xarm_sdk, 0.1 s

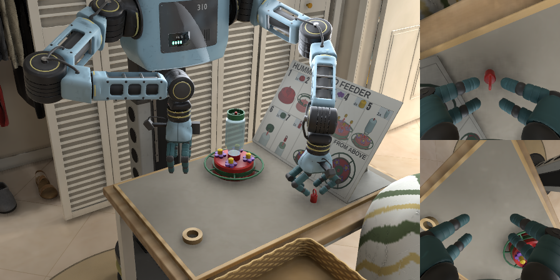R 340 -169 108, 0 0 -100, -81 58 0, 62, tips 19 -39 122, 19 39 122, -19 39 122, -19 -39 122. L 549 121 26, 0 -1 -100, -35 -94 1, 28, tips 19 22 109, 19 -22 109, -19 -22 109, -19 22 109. Base. Camera 1225 -672 711, -73 50 -46, 55 83 1
right.set_servo_cartesian([339.9, -169.2, 107.8, 179.9, -0.2, -125.8])
right.set_gripper_position(470)
right.move_thumb(18.6, -39.1, 122.2)
right.move_index(18.6, 38.8, 121.9)
right.move_middle(-18.6, 39.0, 121.9)
right.move_ring(-18.6, -39.0, 122.0)
left.set_servo_cartesian([549.3, 121.0, 25.6, 179.6, 0.0, -20.5])
left.set_gripper_position(210)
left.move_thumb(18.6, 22.0, 108.9)
left.move_index(18.6, -21.8, 109.2)
left.move_middle(-18.6, -21.7, 109.2)
left.move_ring(-18.6, 21.9, 109.0)
base.move(0.0, 0.0, 0.0)

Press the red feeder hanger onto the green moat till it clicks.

right.set_servo_cartesian([339.9, -169.3, 107.7, 179.9, -0.1, -125.8])
right.set_gripper_position(471)
right.move_thumb(18.6, -39.7, 122.6)
right.move_index(18.6, 38.8, 121.8)
right.move_middle(-18.6, 39.1, 121.8)
right.move_ring(-18.6, -39.7, 122.2)
left.set_servo_cartesian([549.4, 121.0, 25.7, 179.6, 0.0, -20.5])
left.set_gripper_position(136)
left.move_thumb(18.6, 17.0, 108.9)
left.move_index(18.6, -16.8, 109.2)
left.move_middle(-18.6, -16.8, 109.2)
left.move_ring(-18.6, 16.9, 109.0)
